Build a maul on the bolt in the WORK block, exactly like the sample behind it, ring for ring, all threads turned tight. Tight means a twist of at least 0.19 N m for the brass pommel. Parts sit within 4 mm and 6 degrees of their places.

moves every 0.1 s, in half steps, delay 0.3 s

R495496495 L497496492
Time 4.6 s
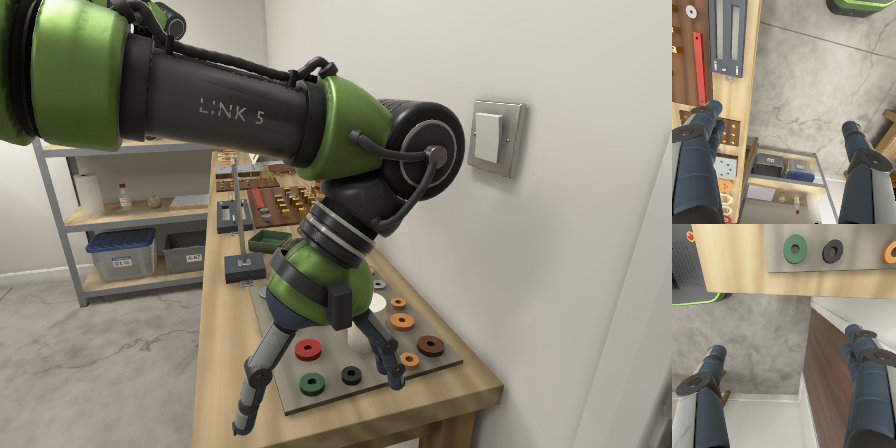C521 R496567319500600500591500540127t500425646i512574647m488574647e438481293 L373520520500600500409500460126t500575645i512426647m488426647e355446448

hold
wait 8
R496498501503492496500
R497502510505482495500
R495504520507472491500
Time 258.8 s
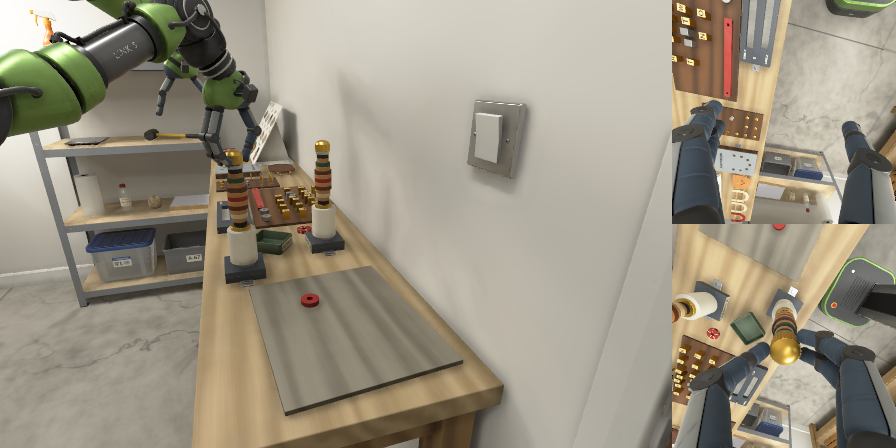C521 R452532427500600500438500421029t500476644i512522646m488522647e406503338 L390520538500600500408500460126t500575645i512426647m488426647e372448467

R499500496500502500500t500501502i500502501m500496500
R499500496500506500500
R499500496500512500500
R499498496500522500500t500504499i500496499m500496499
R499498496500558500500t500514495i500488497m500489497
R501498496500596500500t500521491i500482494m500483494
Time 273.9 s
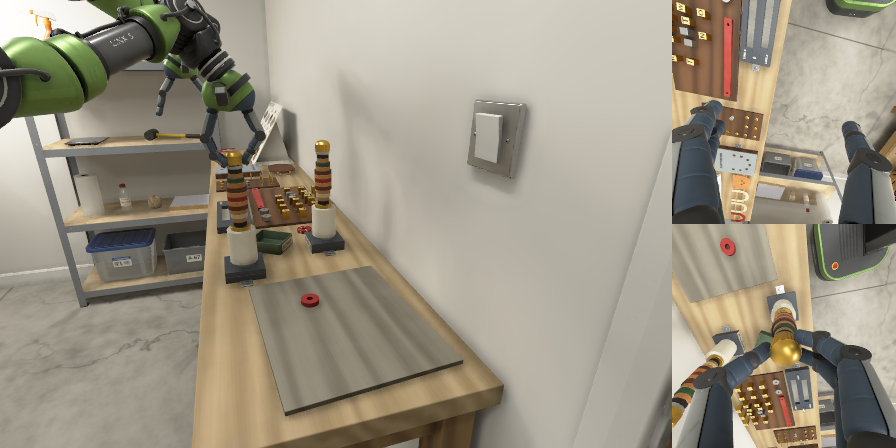C521 R452533427498600500401499510022t500480643i512519645m488519646e404495347 L390520539500600500408500460126t500575645i512426647m488426647e372448467

R501494492498592498500
R501494492498548498500
hold
hold
hold
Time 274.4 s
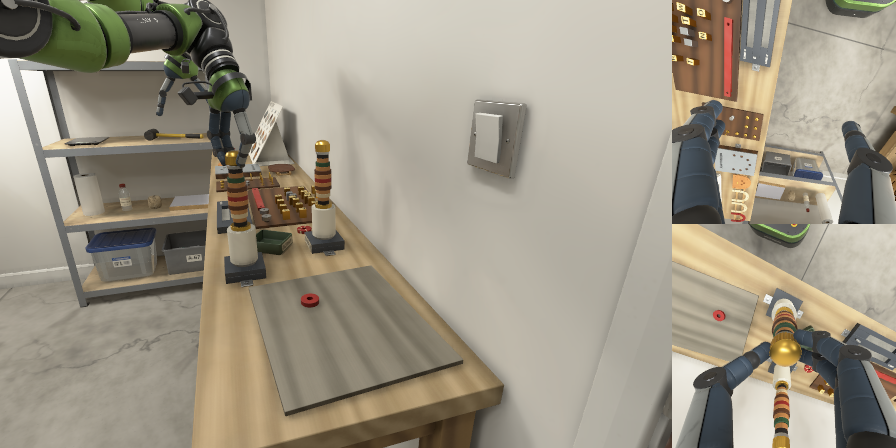C521 R452533427500600500431500572022t500480643i512519645m488519646e408479357 L390520539500600500408500460126t500575645i512426647m488426647e372448467

hold
hold
hold
R496492497
hold
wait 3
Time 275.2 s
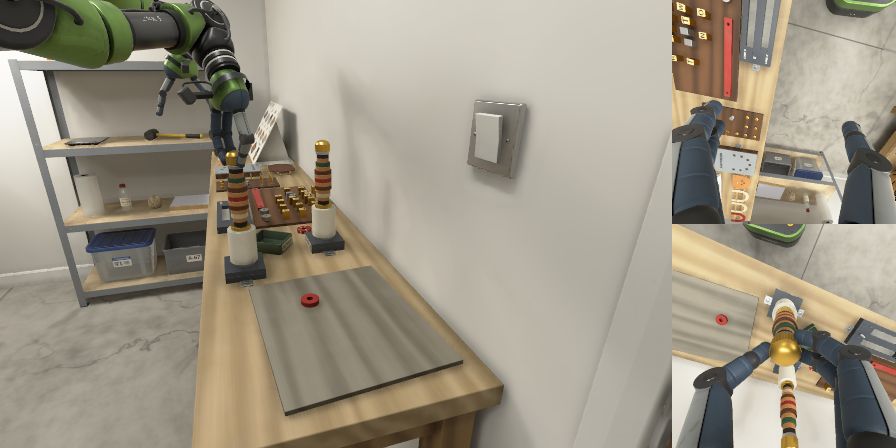C521 R452533427500600500432500573022t500480643i512519645m488519646e408478358 L390520539500600500408500460126t500575645i512426647m488426647e372448467

R499492494500492498500t500514495i500488496m500488496
R499492494500478498500t500501500i500499500m500499500
R499494496500442500500t500499500i500501500m500501500
R497494495500404500500t500498500i500503500m500503500
R497496495500376500500
R499498494500364498500
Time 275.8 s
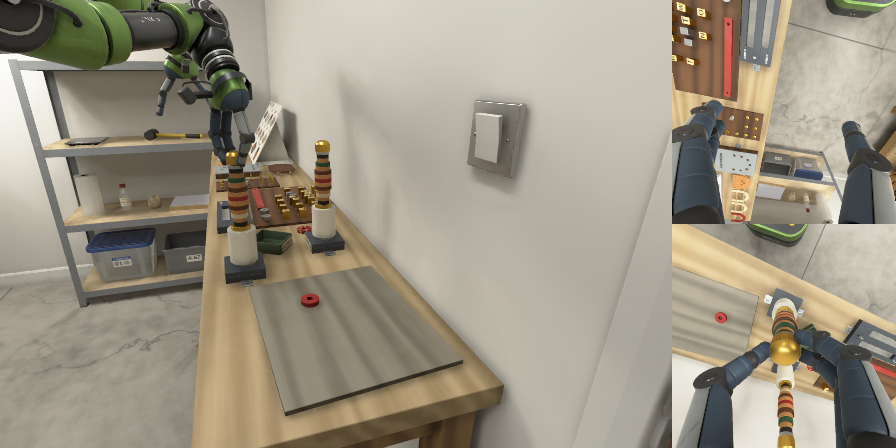C521 R452533427500600500426500567025t500478644i512519646m488520646e407482356 L390520539500600500408500460126t500575645i512426647m488426647e372448467

R499498494500362498500t500500499
R501500496500362498500
R501498496500362498500
R498498498502368498500
R500498498502408498500
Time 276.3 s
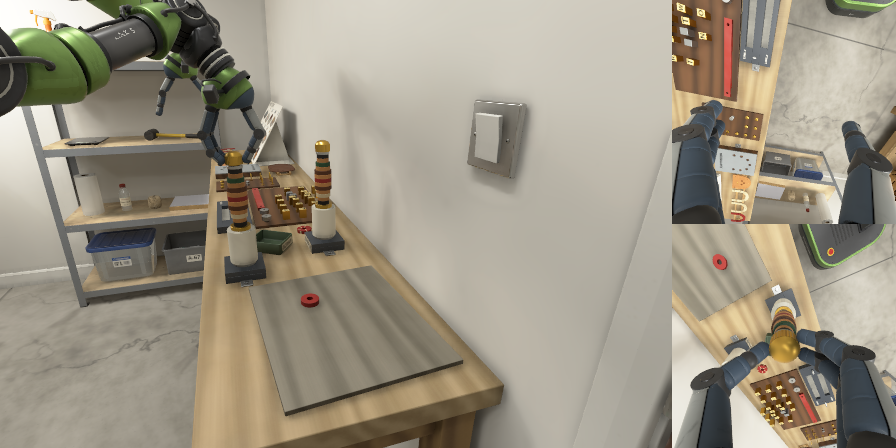C521 R452532427499600500402499481029t500476644i512522646m488522646e404499344 L390520538500600500408500460126t500575645i512426647m488426647e372448467

R500498498502452498500
hold
R499498496i500499500
hold
Rt500502500
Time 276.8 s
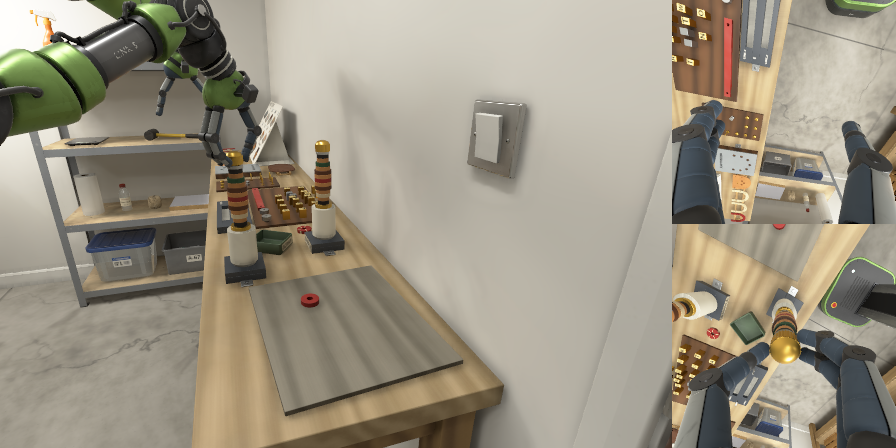C521 R452532427500600500438500421030t500476643i512522646m488522646e406503338 L390520538500600500408500460126t500575645i512426647m488426647e372448467

Ri500498499
hold
R499500496
R499502496
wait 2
Ri500498500
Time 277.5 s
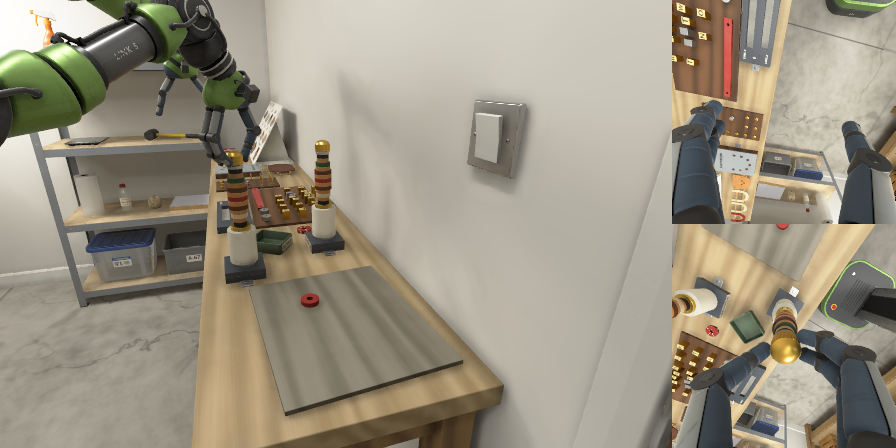C521 R452533427500600500439500421028t500477643i512522645m488522646e406503338 L390520538500600500408500460126t500575645i512426647m488426647e372448467

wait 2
R499498496500502500500t500497502i500501501
R499496496500506500500t500508499i500493499m500492498
R498496498500512500500t500520493i500484495m500483494
R498496498500522500500t500529486i500477491m500476491
R498496498500558500500t500521490i500482493m500482493
R499496496502596500500t500518493i500484495m500483495
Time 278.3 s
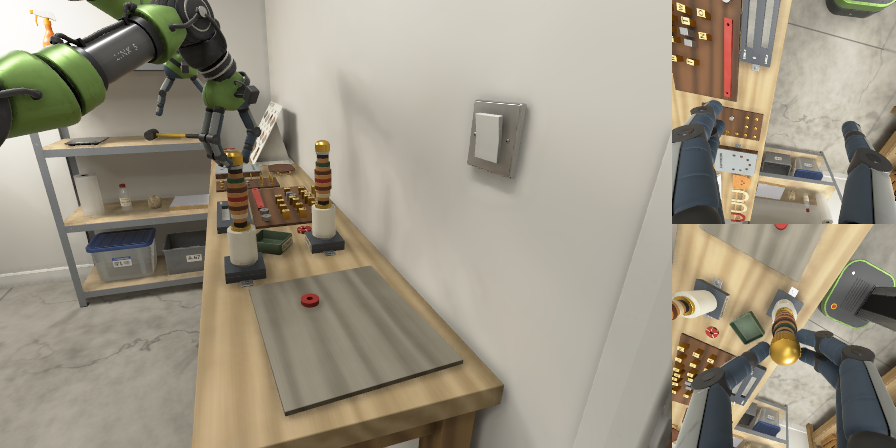C521 R452533427500600500436500423025t500479644i512520646m488520646e405503338 L390520538500600500408500460126t500575645i512426647m488426647e372448467

R499496496502624498500
R499496496500634498500
R500496498500636498500t500521491i500482493m500481493
R500498498500638498500t500524489i500480492m500479491
R501498496500638498500t500526487i500477490m500477490
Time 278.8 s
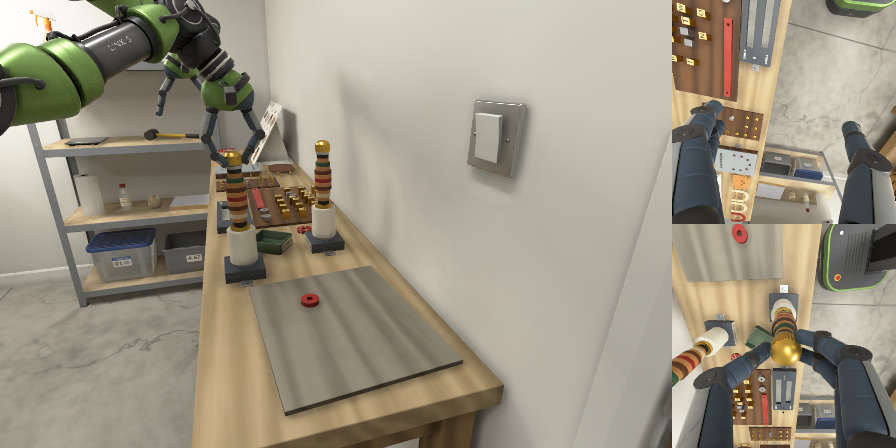C521 R452533426499600500401499490023t500480644i512520646m488519646e404498344 L390520538500600500408500460126t500575645i512426647m488426647e372448467

R501496494498630498500i500478491
R501496494498592498500t500524489i500480492m500479492
Rt500518493i500484494m500483494
Ri500485495m500484495
R499496494m500484494
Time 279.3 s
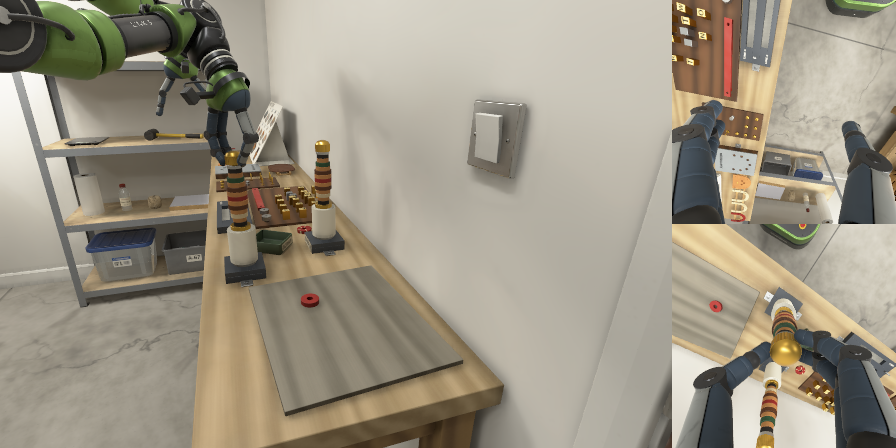C521 R452533427500600500429500571023t500480643i512519646m488519646e408480357 L390520539500600500408500460126t500575645i512426647m488426647e372448467

Rt500518493
hold
hold
hold
hold
R499494496
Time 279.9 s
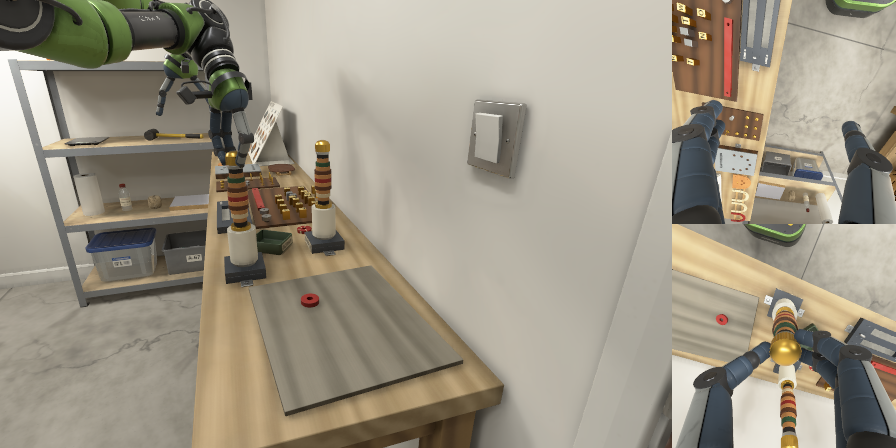C521 R452533427500600500432500573023t500479644i512519646m488519646e408478358 L390520539500600500408500460126t500575645i512426647m488426647e372448467

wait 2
R499496496500494500500t500509497i500492498m500492498
R497496495500480500500t500501500i500499500m500499500
R497496495500440500500t500499500i500501500m500502500
R497496495500402500500t500498500i500503500m500503500
R499498496500374500500
R499498496500366498500
R499498496500362498500
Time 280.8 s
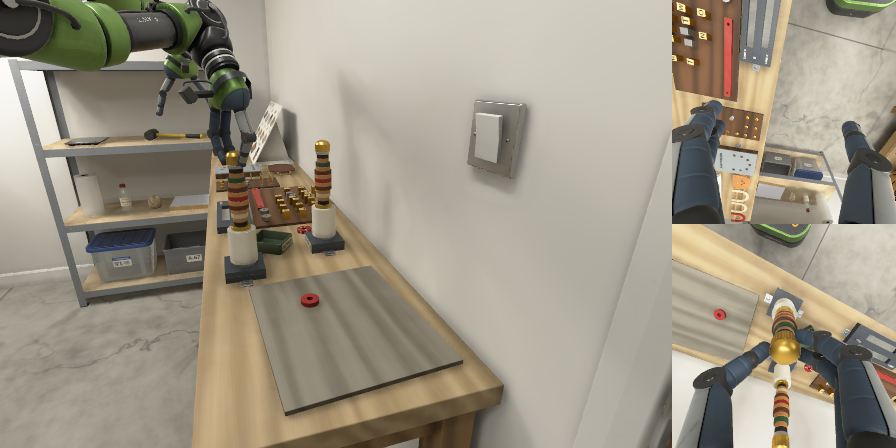C521 R452533427499600500418499557027t500478644i512521646m488520646e406485354 L390520539500600500408500460126t500575645i512426647m488426647e372448467

R499498496500362498500
R501498496502362498500
R499498496502370498500
R501496496502408498500
R500496498502452498500
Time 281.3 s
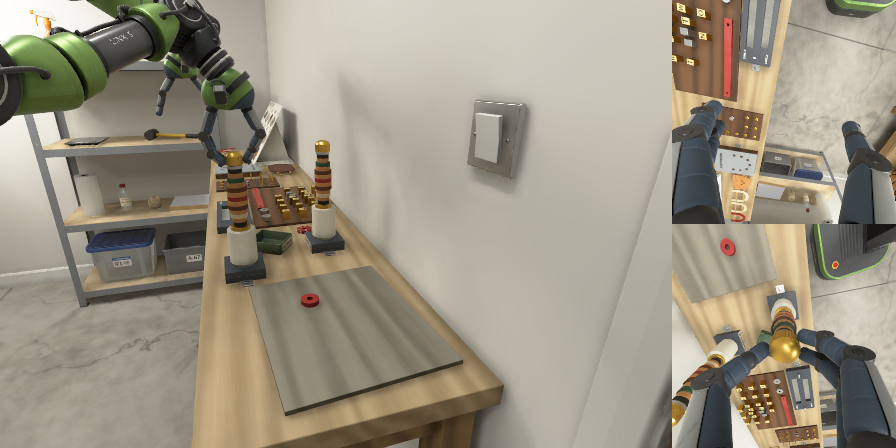C521 R452533427499600499408499461030t500476644i512523646m488523646e404501341 L390520538500600500408500460126t500575645i512426647m488426647e372448467

hold
hold
Rt500501500
hold
hold
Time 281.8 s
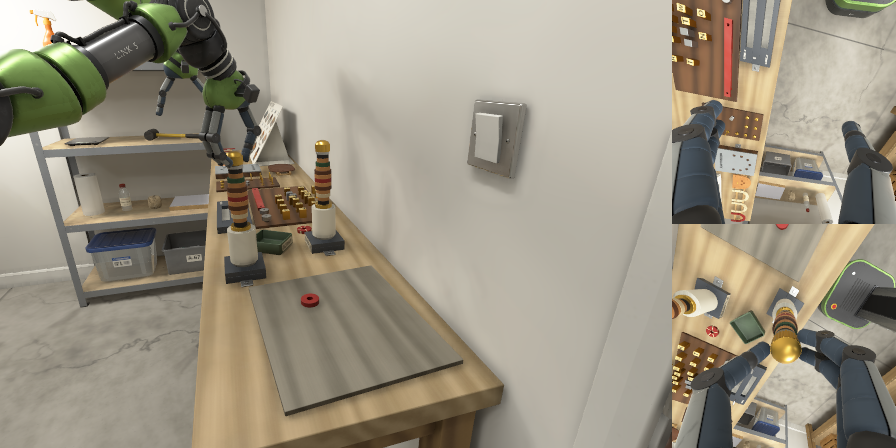C521 R452532427500600500439500421030t500476644i512523646m488523646e406503338 L390520538500600500408500460126t500575645i512426647m488426647e372448467

hold
R499500494
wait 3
Rt500497501i500497500m500497500
R499500496500504500500i500496500m500496500
R498500498500508500500m500496500
R498498498500520500500i500496500m500501500
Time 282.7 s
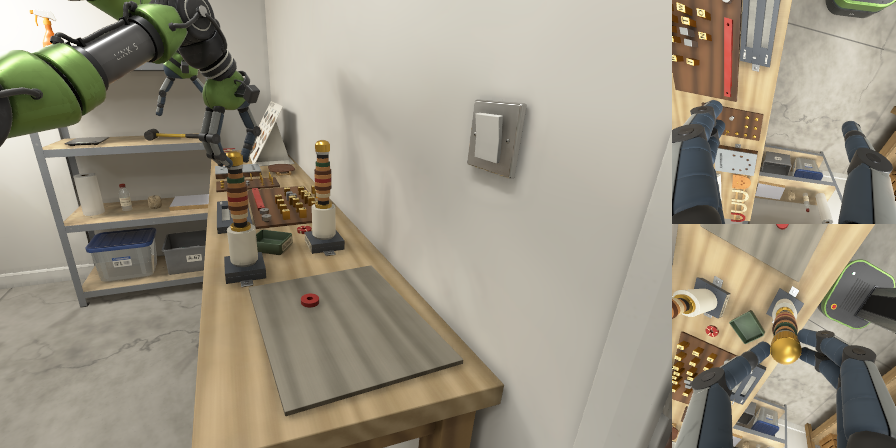C521 R452533427500600500439500421029t500477644i512523646m488523646e406503338 L390520539500600500408500460126t500575645i512426647m488426647e372448467

R498498498500554500500i500496500
R499498496500590500500i500496500
R501498496500616500500t500505499i500497499m500495499
R500498498500626498500t500517494i500489495m500485495
R500498498500630498500t500528488i500481491m500477491
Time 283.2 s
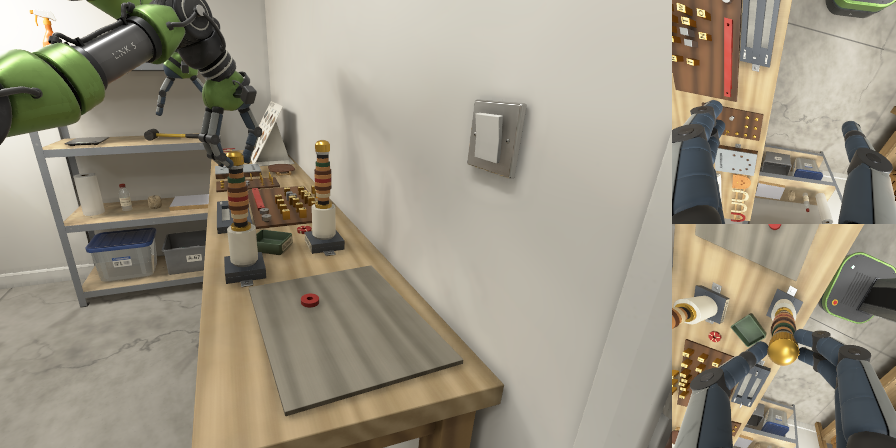C521 R452533427499600500424499435029t500474645i512518646m488522646e404502340 L390520538500600500408500460126t500575645i512426647m488426647e372448467

R500496498500626498500t500527487i500480491m500475490
R501496496500606498500t500524489i500485494
R501496496500582498500t500524489m500474489
R501496494500564498500t500519493i500492498m500478492
R499496494500556498500t500517494i500493498m500479493
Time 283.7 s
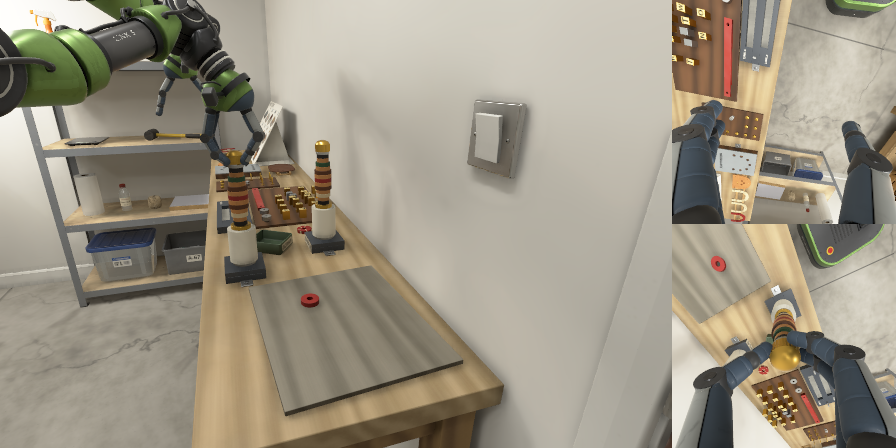C521 R452533427499600500402499522019t500480643i512511643m488521646e405491351 L390520539500600500408500460126t500575645i512426647m488426647e372448467

R499496494498554500500
R499496496498552500500
R499496496500536500500
R499496496500518500500
hold
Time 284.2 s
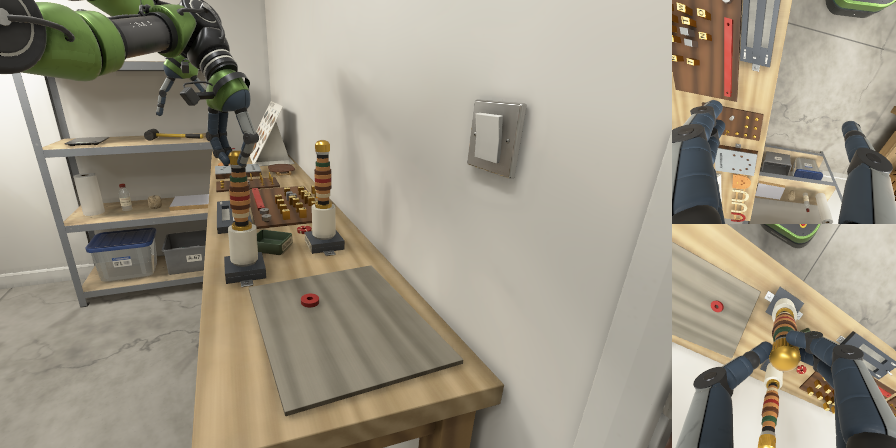C521 R452533426500600500424500564020t500480644i512511644m488520646e408480357 L390520538500600500408500460126t500575645i512426647m488426647e372448467

hold
hold
hold
hold
hold
hold
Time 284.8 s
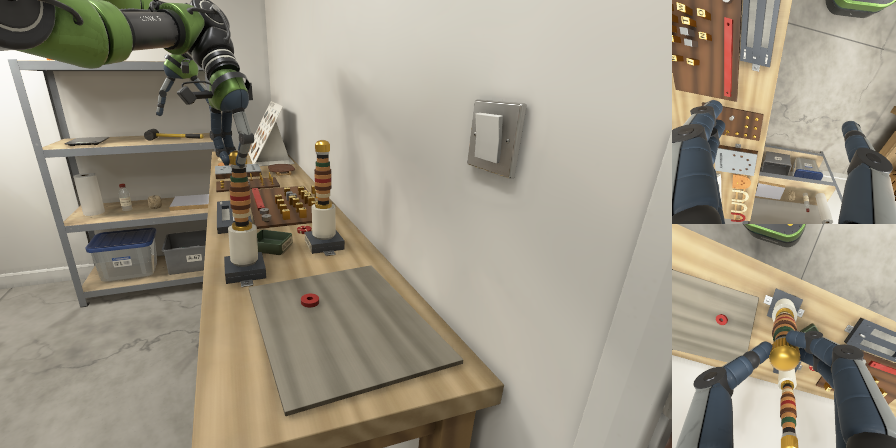C521 R452533427500600500432500573020t500479644i512511644m488520646e408478358 L390520539500600500408500460126t500575645i512426647m488426647e372448467

Ri500494498m500479491
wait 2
Rt500509497i500497499m500489497
R497496495500496500500t500501500i500499500m500500501
R499496496500492500500t500499500i500502500m500502500
R499496496500480500500t500497500i500503500m500503500
R499498496500444500500t500497500i500504500m500503500
R497498495500404500500m500502500
R497498495500376498500t500498500
R499496494500364498500
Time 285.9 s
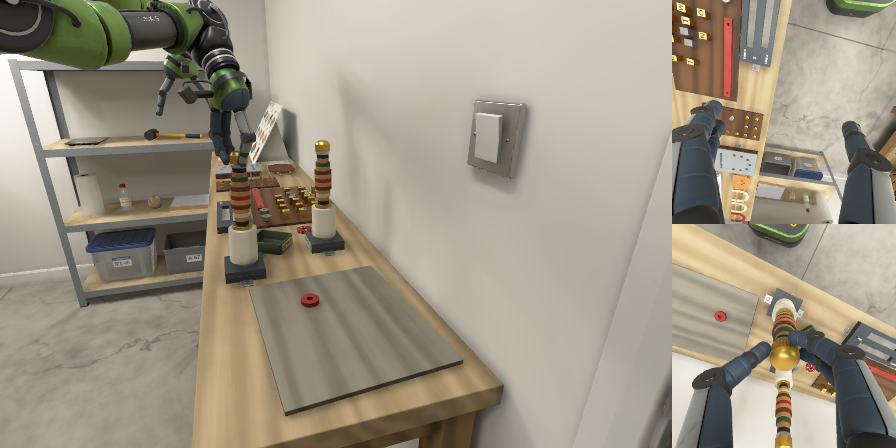C521 R452533427499600500422500563026t500476644i512514645m488524647e407481356 L390520539500600500408500460126t500575645i512426647m488426647e372448467

R499496494500362498500
R501498496500362498500t500500499
R501498496502362498500t500502499
R500498498502370498500t500503499
R500498498502408498500t500504500i500498499
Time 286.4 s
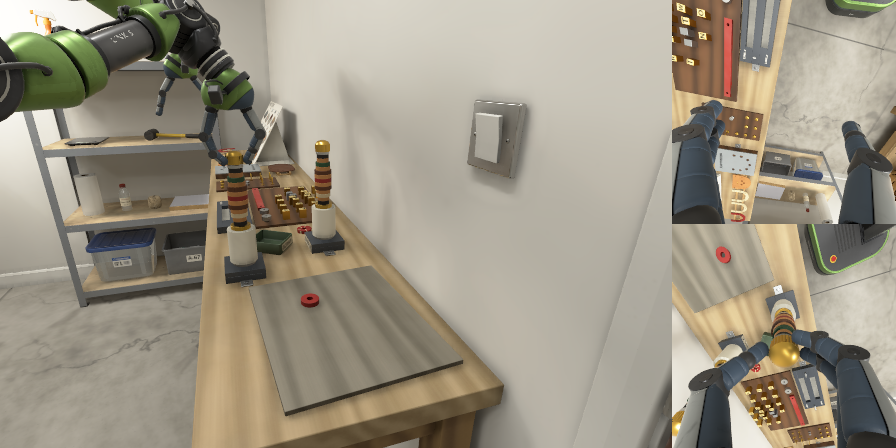C521 R452533427499600499404499471030t500474644i512517645m488525647e404499343 L390520538500600500408500460126t500575645i512426647m488426647e372448467

R500498498502452498500t500502501i500503500
Ri500504500
Ri500504500
Ri500503500
hold
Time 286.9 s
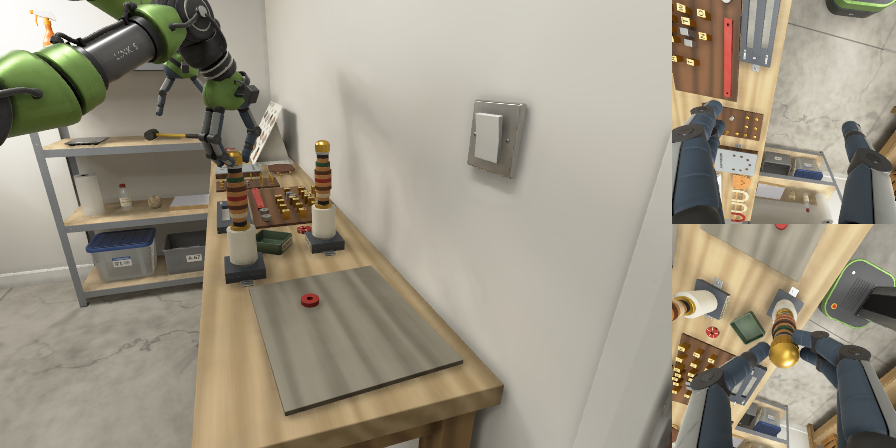C521 R452533427500600500439500421029t500477645i512520645m488525647e405503338 L390520538500600500408500460126t500575645i512426647m488426647e372448467

R499498496t500499500
hold
R499500496i500499500
hold
Ri500498500
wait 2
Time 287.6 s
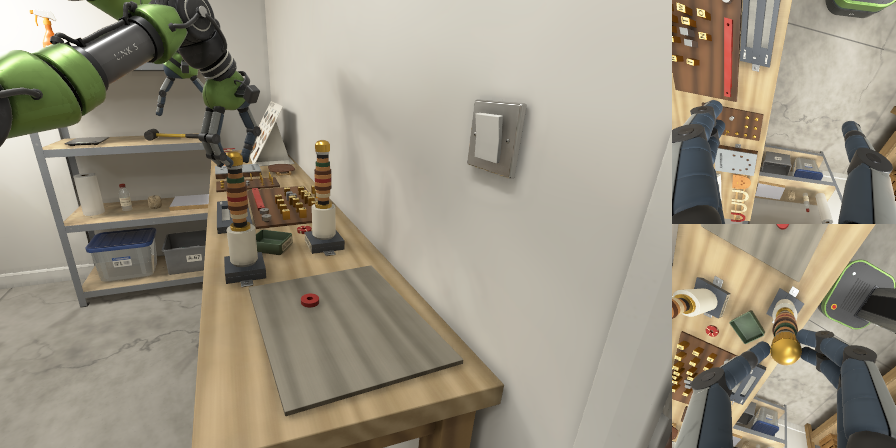C521 R452533427500600500439500421031t500476645i512522645m488525647e405503337 L390520538500600500408500460126t500575645i512426647m488426647e372448467

R499498496500502500500t500503501i500501502m500494500
R499498496500504500500i500503502
R498498498500508500500t500503501i500503501m500494500
R498498498500514500500t500501500i500499500m500498499
R498498498500528500500t500510496i500491497m500491496
R501498496500542500500t500520491i500483494m500484493
R501498496500552500500t500527487i500479492m500478491
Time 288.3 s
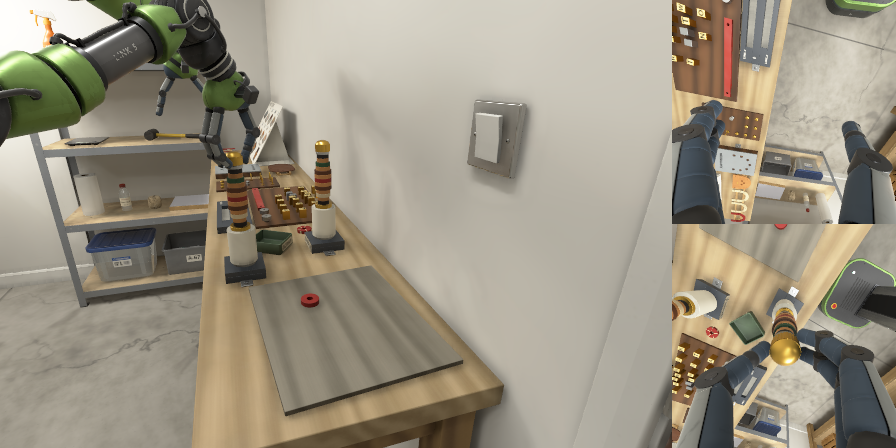C521 R452533427500600500436500423028t500478646i512523647m488521648e405503338 L390520538500600500408500460126t500575645i512426647m488426647e372448467

R501496496500554500500t500520491i500484494m500484494
R499496496500556498500t500519492i500484495
R499496496500556498500
R499496496500556498500
R498496498500554498500
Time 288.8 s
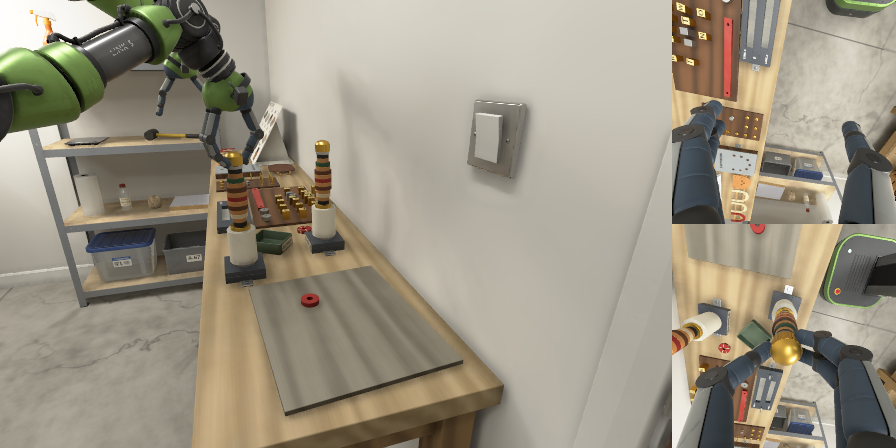C521 R452533427499600500415499448023t500481644i512520646m488519646e404501341 L390520539500600500408500460126t500575645i512426647m488426647e372448467

R498496498500554500500
R499496496500554500500
R501496496500556500500
R501496496500556498500
R499496496500556498500
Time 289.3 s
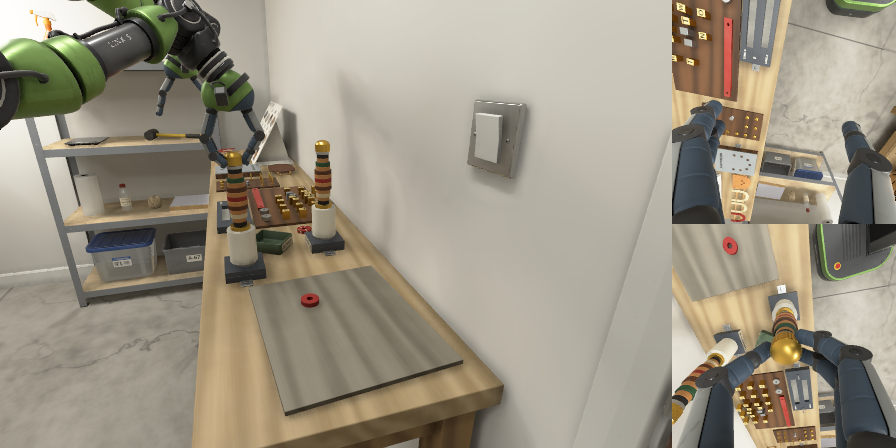C521 R452533427500600500401500487023t500481644i512520646m488519646e404497346 L390520539500600500408500460126t500575645i512426647m488426647e372448467

R499496496500554498500
R499496496500554500500
R499496496500554500500
R499496496500556500500
R499496496500556500500
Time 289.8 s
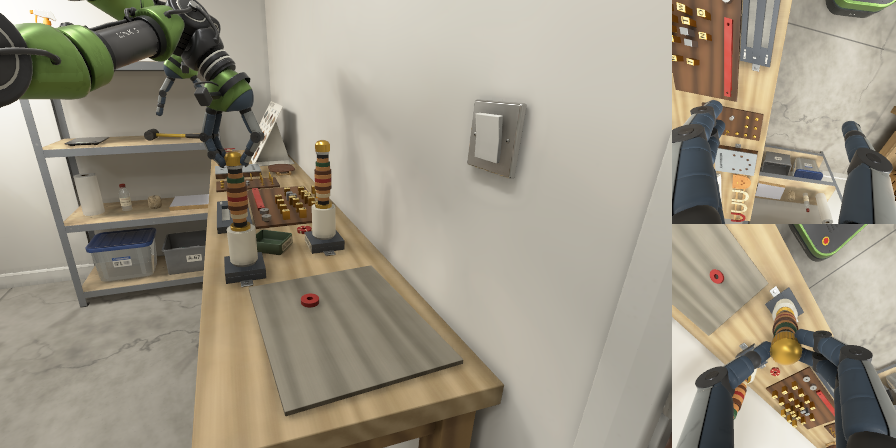C521 R452533427500600500404500528023t500481644i512520646m488519646e405490351 L390520539500600500408500460126t500575645i512426647m488426647e372448467

R499496496500556500500
R499496494500552500500
R499496494500536498500
hold
hold
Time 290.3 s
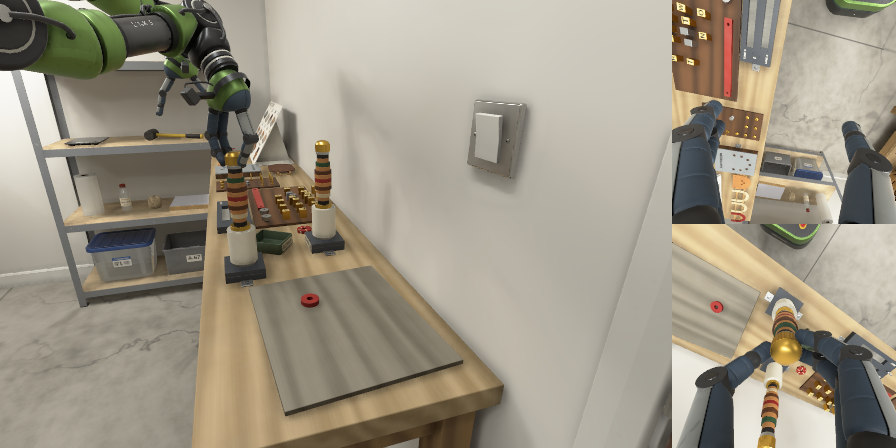C521 R452533427500600500424500565023t500481644i512520646m488519646e408480357 L390520539500600500408500460126t500575645i512426647m488426647e372448467

hold
hold
R499496496500500500500
Rt500514494i500488496m500488496
R499496496500498500500t500505499i500496499m500496499
R499496494500496500500t500499500i500501500m500501500
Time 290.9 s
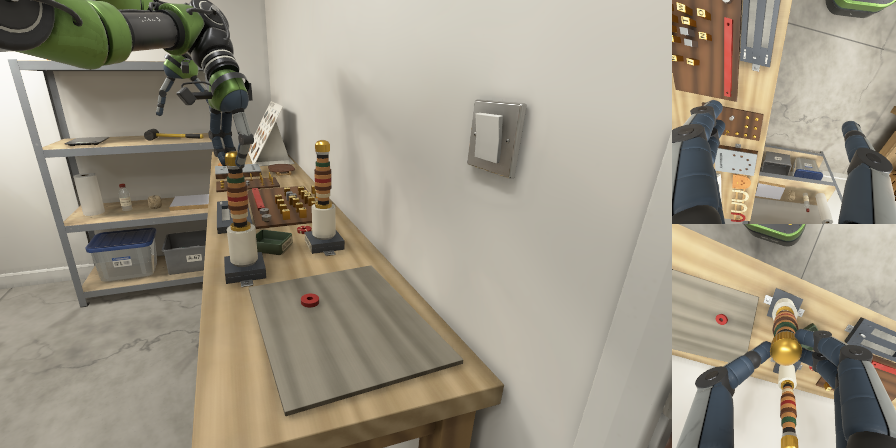C521 R452533427500600500432500573023t500481644i512520646m488519646e408479358 L390520539500600500408500460126t500575645i512426647m488426647e372448467

R499496494500492500500t500498500i500502500m500502500
R499496494500480500500t500497500i500503500m500503500
R497498495500444500500
R496498497500404500500m500502500
R497500495500376500500i500501500
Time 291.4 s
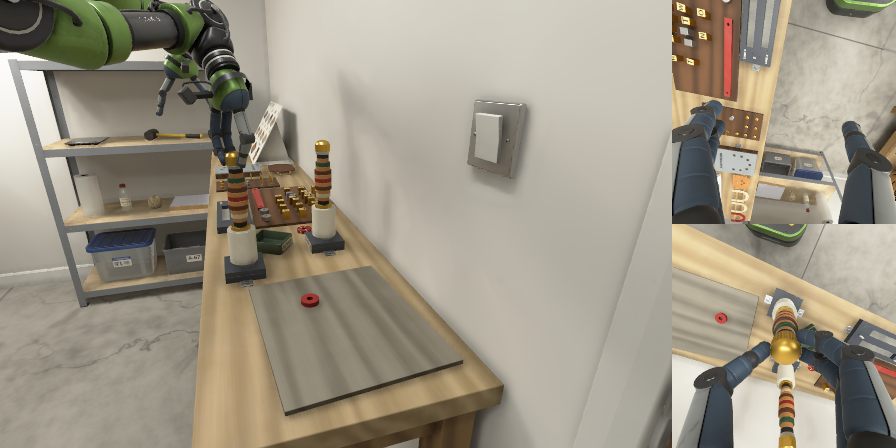C521 R452533426500600500428500570028t500478645i512523646m488522646e408480357 L390520539500600500408500460126t500575645i512426647m488426647e372448467

R499498496500364498500
R499498494500362498500
R501496496500362498500m500501500
R501496496502362498500
R500498498502370498500
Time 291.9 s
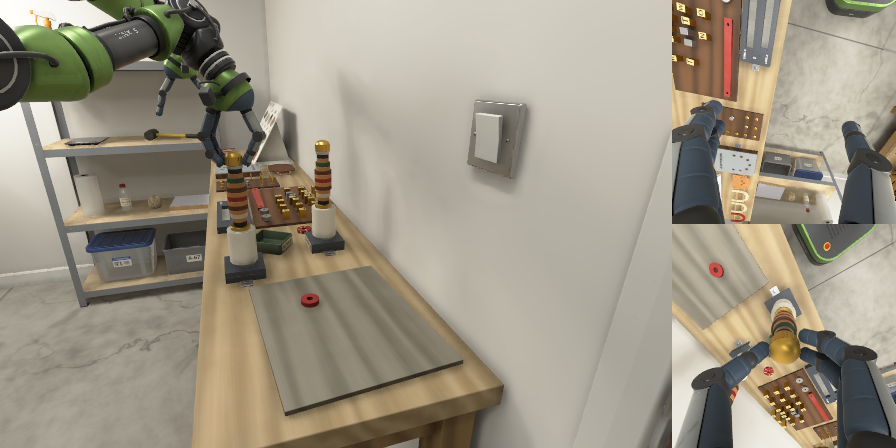C521 R452533427499600499402499481031t500476645i512524646m488524646e404496346 L390520538500600500408500460126t500575645i512426647m488426647e372448467

R501498496502408498500t500499500m500501500
R500498498502452498500
Rt500498500i500501500
hold
Rt500498500
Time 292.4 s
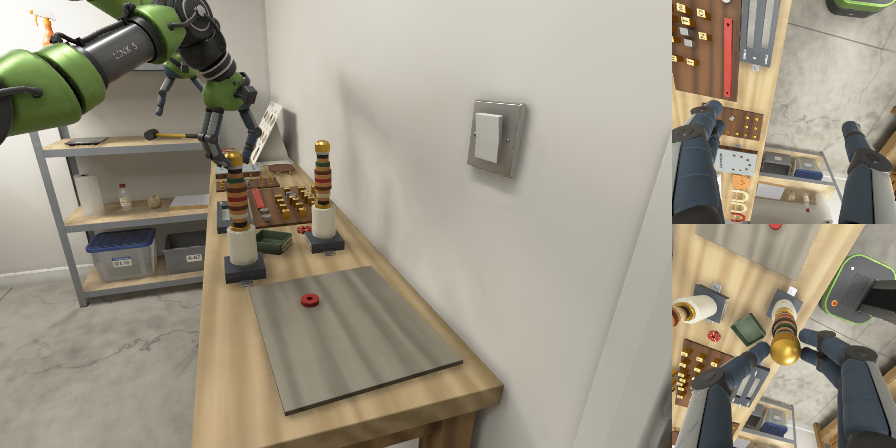C521 R452533427500600500438500422032t500476645i512524646m488525646e406503338 L390520538500600500408500460126t500575645i512426647m488426647e372448467

Rt500499501
Rt500507501i500492500m500492500
R499498496500502500500t500502500i500498500m500498500
R499498496500506500500t500513496i500490497m500490497
R499498496500512500500t500503499i500499499m500498499
R499498496500522500500t500514495i500490497m500489497
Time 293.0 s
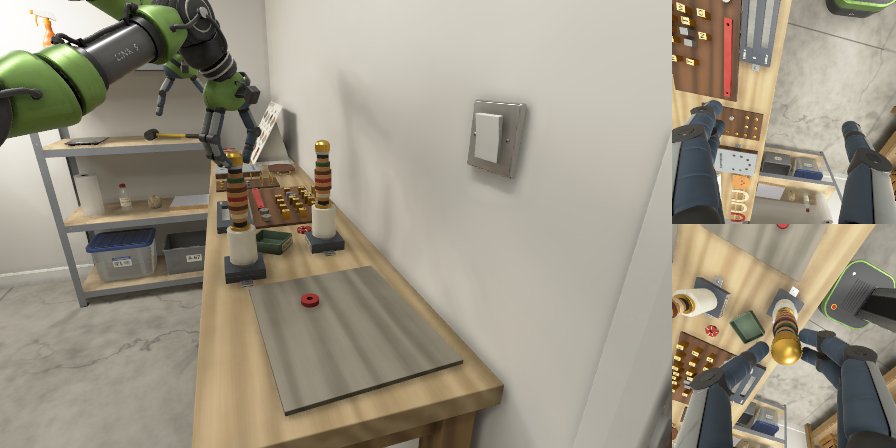C521 R452533427500600500439500421028t500477646i512522646m488522647e406503338 L390520538500600500408500460126t500575645i512426647m488426647e372448467

R499496496500536500500t500524490i500482494m500481493
R499496496500548500500t500530485i500476491m500475490
R498496498500554500500t500528486
R498496498500556498500
R498496498500554498500
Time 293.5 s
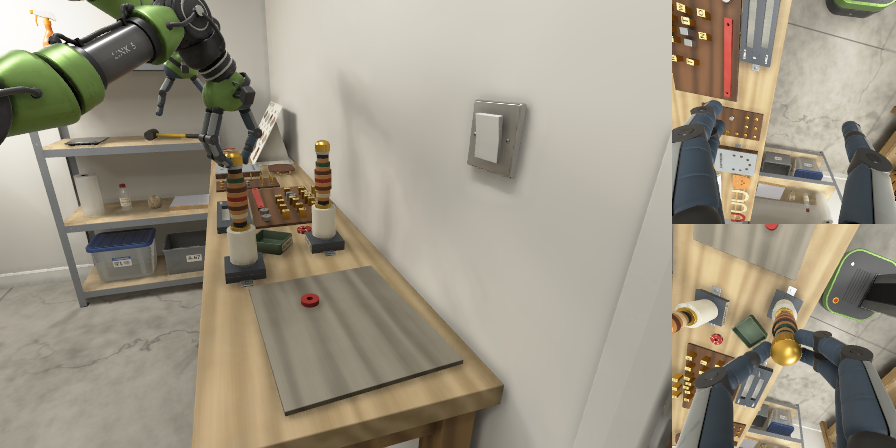C521 R452533427500600500425500434023t500481644i512520645m488520646e405503339 L390520539500600500408500460126t500575645i512426647m488426647e372448467

R499496496500554498500
R501496496502554500500
R499496496500556500500
R499496496500556498500
R499496496500556498500
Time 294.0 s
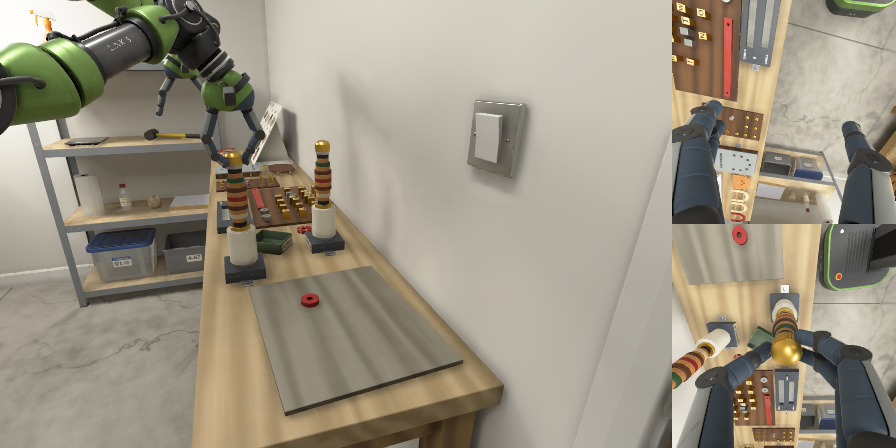C521 R452533427500600500405500470022t500481644i512519645m488520646e404499343 L390520539500600500408500460126t500575645i512426647m488426647e372448467

R499496496500554498500
R499496496500554500500
R499496496500554500500
R501496496500556500500
R499496496500556500500
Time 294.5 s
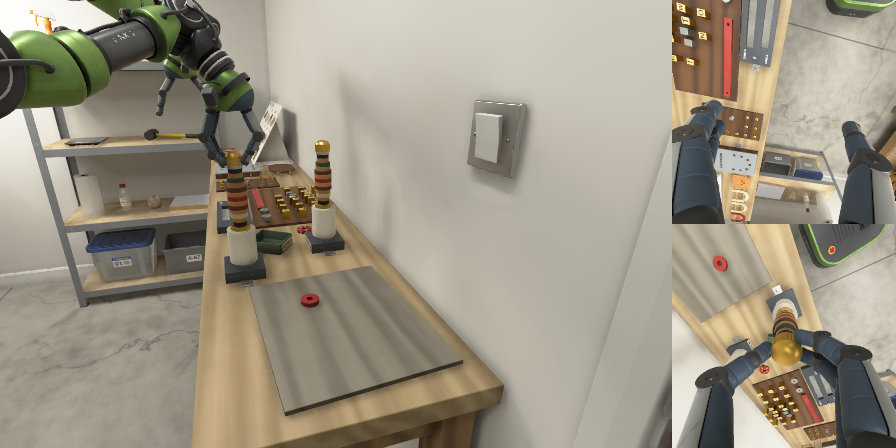C521 R452533427500600500401500512022t500481644i512519645m488520646e404494348 L390520539500600500408500460126t500575645i512426647m488426647e372448467

R499496496500556500500
R499496496500554498500
R499496496500554500500
R499496496500556500500
R499496494500546500500
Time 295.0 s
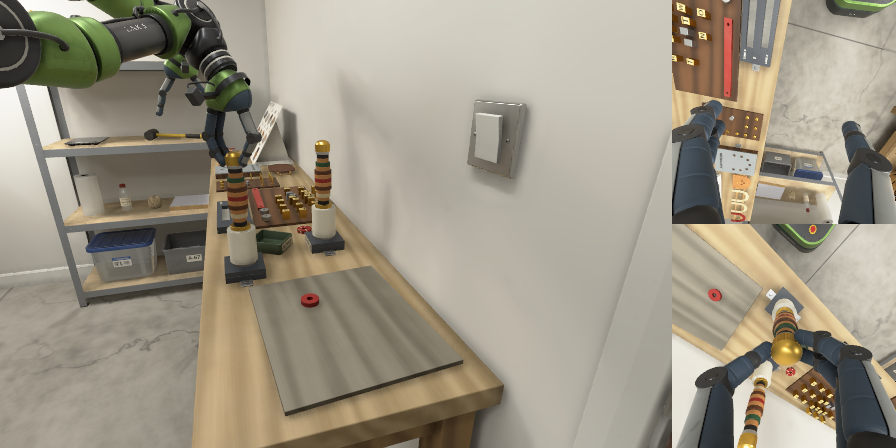C521 R452533427500600501416500554022t500481644i512519645m488520646e406486354 L390520539500600500408500460126t500575645i512426647m488426647e372448467

R501496494498530500500
R499498496500486500500
hold
hold
hold
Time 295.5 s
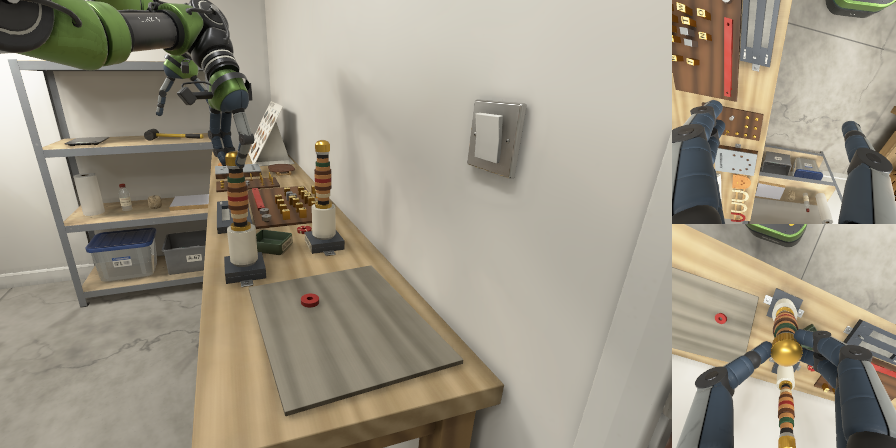C521 R452533427500600500429500570022t500481644i512519645m488520646e408479357 L390520539500600500408500460126t500575645i512426647m488426647e372448467

hold
Rt500514495i500488497m500487496
Rt500499500i500499500m500499500
Rt500498500i500501500m500501500
Rt500498500i500503500m500503500
Rt500498500i500504500m500504500
Rt500492500i500509500m500509500
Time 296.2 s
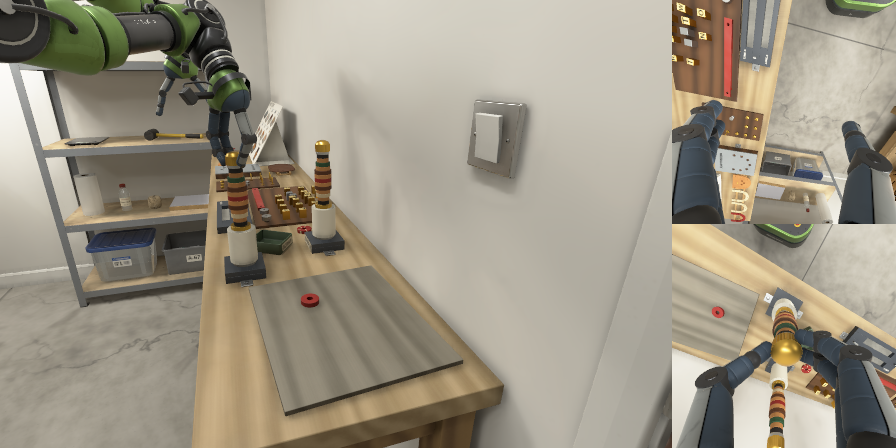C521 R452533427500600500424499565026t500478644i512520646m488521646e407482356 L390520539500600500408500460126t500575645i512426647m488426647e372448467

Rt500482501i500519500m500517500
Rt500478501i500522500m500520500
Ri500517500m500516500
Ri500509500
hold
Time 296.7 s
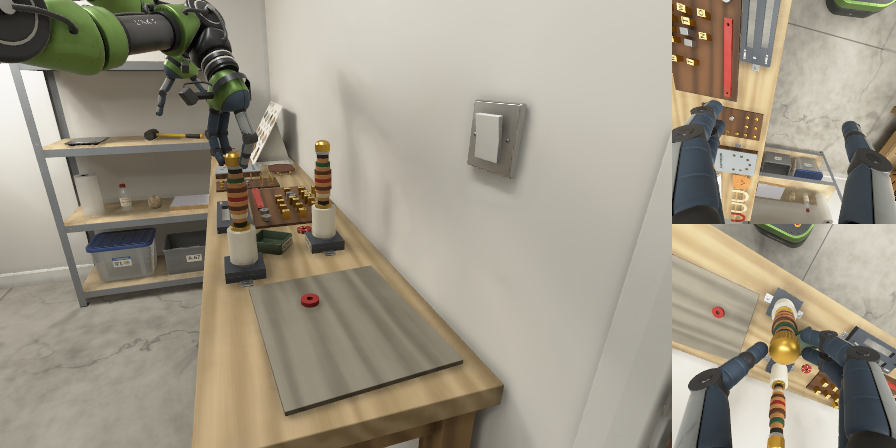C521 R452533427500600500424500565049t500467645i512533646m488533646e407482356 L390520539500600500408500460126t500575645i512426647m488426647e372448467

hold
hold
R499496496
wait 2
R499490496
R499480496
R499462494
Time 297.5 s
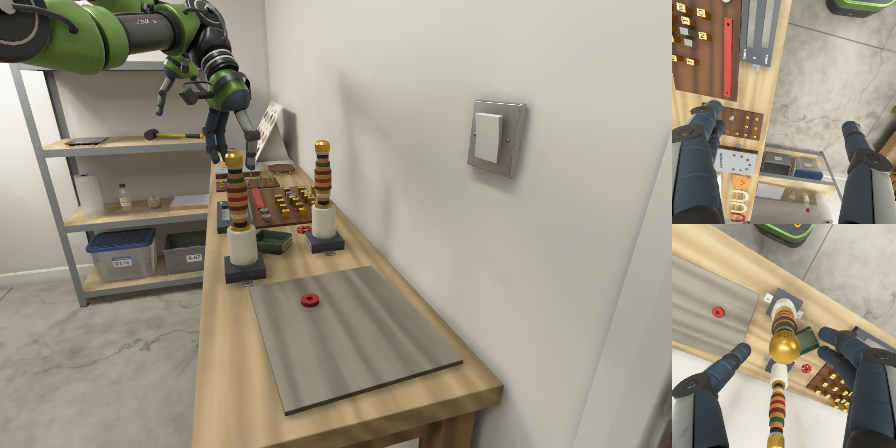C521 R452533427500600500424500565074t500454645i512545646m488545646e407482356 L390520539500600500408500460126t500575645i512426647m488426647e372448467

R499444492
R500438484502494500500
R504446472504486499500
R508464459504476499500
R513478447506468497500
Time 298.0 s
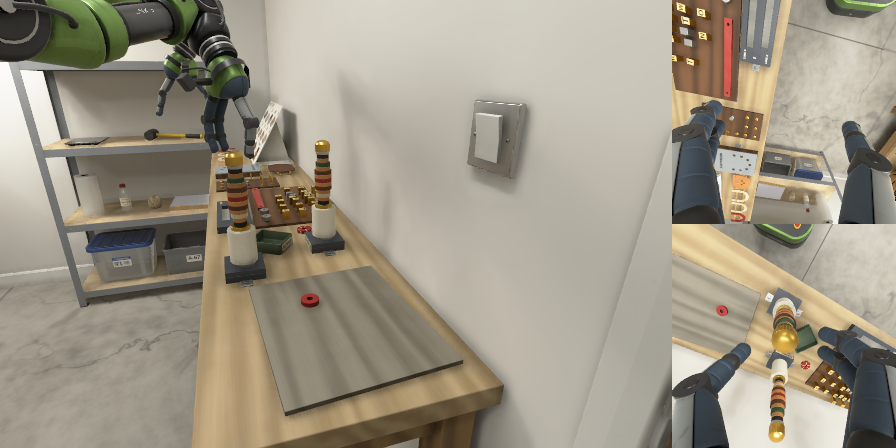C521 R452524426500600501422499563074t500454645i512545646m488545646e408482356 L390520539500600500408500460126t500575645i512426647m488426647e372448467

R514488439506462497500
R515492435508460497500
R515494433508458497500
R517494434508460497500
R517494434506460497500
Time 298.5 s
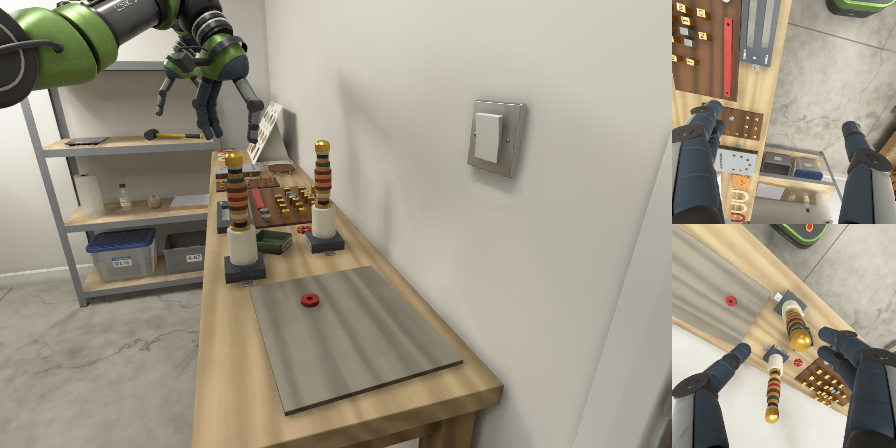C521 R455520416500600506410498544074t500454645i512545646m488545646e407495346 L390520538500600500408500460126t500575645i512426647m488426647e372448467

R517494434506460497500
R515494435508458497500
R515494435508458497500
R515494437508462497500
R514496441506464497500
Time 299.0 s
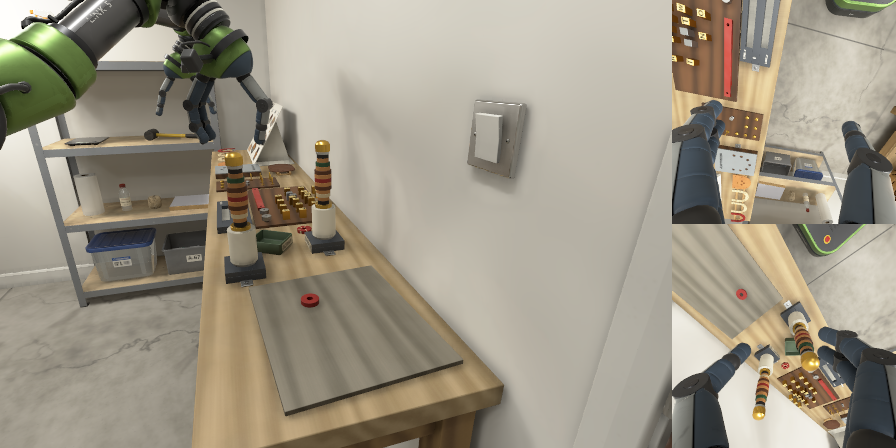C521 R459519402500599512401498514074t500454645i512545646m488545646e406507332 L390520538500600500408500460126t500575645i512426647m488426647e372448467

R513496451506470497500
R509496465504478499500
R505498476502488498500
hold
R499500494500498500500
